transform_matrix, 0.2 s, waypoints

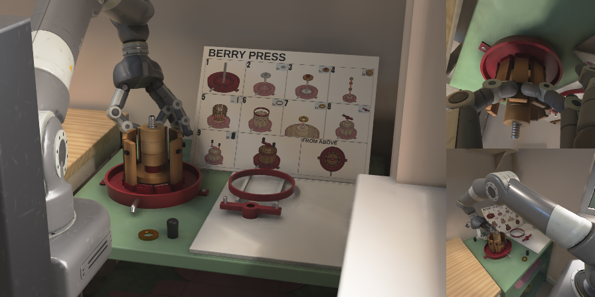R 686 41 109, -34 -20 -92, 59 -80 -5, 4, tips 0 -17 158, 30 95 176, 0 11 160, -30 95 175. Base. Camera -818 -510 683, 91 22 -36, 24 -97 1
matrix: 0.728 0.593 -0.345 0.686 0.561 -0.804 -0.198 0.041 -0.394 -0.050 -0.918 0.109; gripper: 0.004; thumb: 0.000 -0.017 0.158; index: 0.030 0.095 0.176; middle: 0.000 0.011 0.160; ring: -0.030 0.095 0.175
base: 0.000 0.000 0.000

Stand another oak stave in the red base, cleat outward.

matrix: 0.728 0.593 -0.344 0.686 0.561 -0.804 -0.197 0.041 -0.393 -0.049 -0.918 0.109; gripper: 0.000; thumb: 0.000 -0.016 0.157; middle: 0.000 0.009 0.159
